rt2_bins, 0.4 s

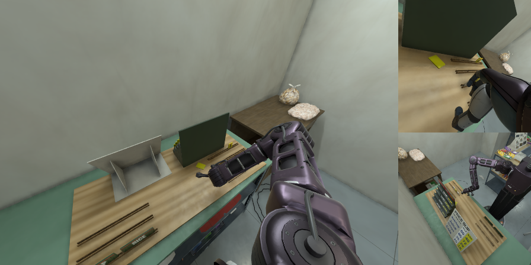R 376 -351 84, 3 -1 -100, 58 -82 3, 32, tips 13 9 92, 13 70 92, 5 36 62, -8 34 56, -18 33 50. Base. Camera 119 -54 686, 63 -46 -63, -59 -81 0

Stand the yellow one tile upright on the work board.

0 194 121 112 133 127 114 158 128 129 128 128 128 128 128 128 128 128 128 128 128 128 128 128 128 128
